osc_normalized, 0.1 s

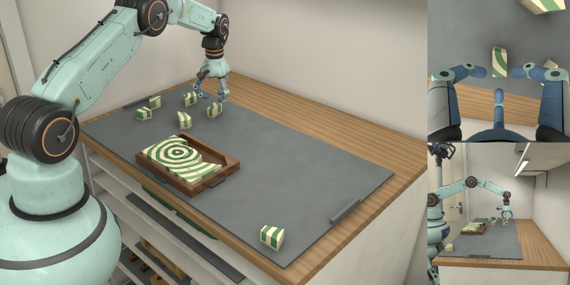R 640 175 945, 1 0 -100, 22 97 0, 46, tips 0 -31 132, 27 15 132, -26 16 133. Base. Camera -273 -810 1592, 57 63 -52, 73 -68 -3

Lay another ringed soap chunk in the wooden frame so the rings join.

[0.000, 0.002, -0.058, 0.000, 0.000, 0.000, 0.36, 0.000, 0.000, 0.000, 0.000, 0.000, 0.000, 0.000, 0.000, 0.000, 0.000, 0.000, 0.000]
